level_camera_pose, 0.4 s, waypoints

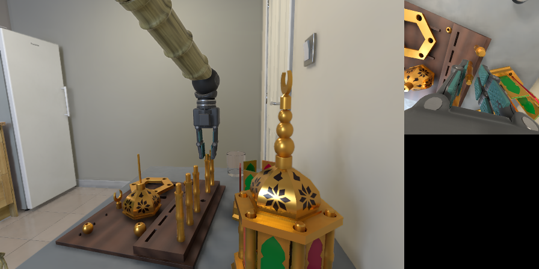R 14 170 689, 0 100 0, 98 0 -18, 26. Base. Camera 334, 0 16 99, 100 3 0
R504543422500600500598500482026 B500500500

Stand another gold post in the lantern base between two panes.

R503544422500600500598500482009
